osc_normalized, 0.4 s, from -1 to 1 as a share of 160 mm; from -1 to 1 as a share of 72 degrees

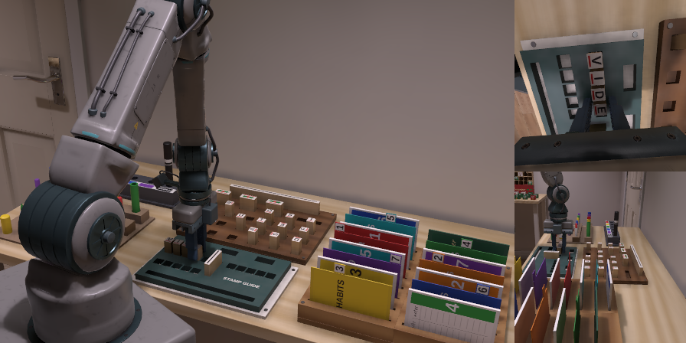R 411 185 840, 0 0 -100, 92 39 0, 26. Base. Camera -271 -719 1532, 63 66 -41, 73 -69 1

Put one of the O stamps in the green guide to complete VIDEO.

[0.001, 0.000, 0.033, 0.000, 0.000, 0.000, 0.53, 0.000, 0.000, 0.000]
